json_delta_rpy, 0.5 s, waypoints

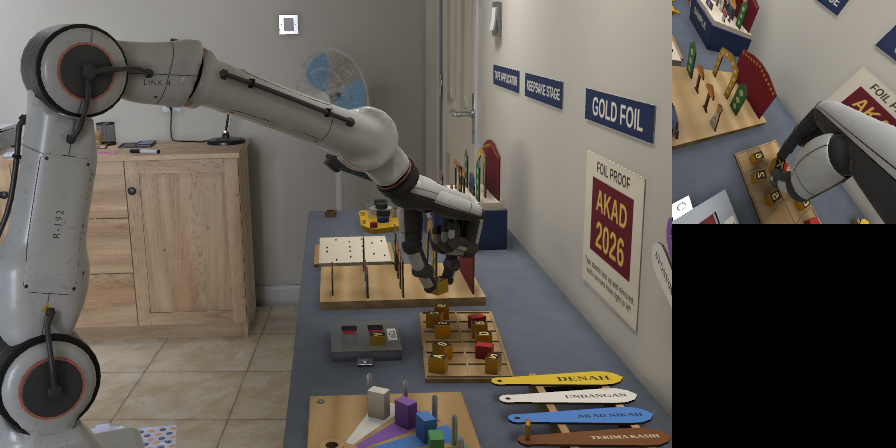R 672 164 896, 10 4 -99, 96 24 11, 8, tips 21 46 176, 23 84 178, 9 64 89, -15 61 79, -31 60 72. Base. Camera 86 -990 1298, 33 92 -23, 94 -34 -3

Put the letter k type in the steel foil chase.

{"arm": {"position": {"x": -48.4, "y": -8.0, "z": 0.8}, "rotation": {"roll": 0.3, "pitch": -2.1, "yaw": -18.5}, "grip": 0.00, "thumb": {"thumb_x": 3.3, "thumb_y": 26.8, "thumb_z": -9.0}, "index": {"index_x": 3.9, "index_y": -26.0, "index_z": -10.1}, "middle": {"middle_x": 0.0, "middle_y": 0.0, "middle_z": -0.1}, "ring": {"ring_x": 0.1, "ring_y": -0.2, "ring_z": 0.0}, "little": {"little_x": 0.7, "little_y": -0.1, "little_z": 0.0}}}
